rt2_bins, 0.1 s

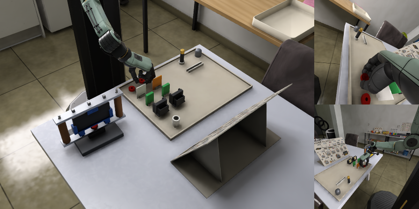R 332 243 800, 0 1 -100, -6 100 1, 20, tips 20 33 149, 31 73 150, 8 72 149, -14 51 67. Base. Camera 1455 265 1778, -70 3 -71, 4 100 1

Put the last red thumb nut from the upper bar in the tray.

0 128 128 125 128 128 128 244 128 128 128 128 128 128 128 128 128 128 128 128 128 128 128
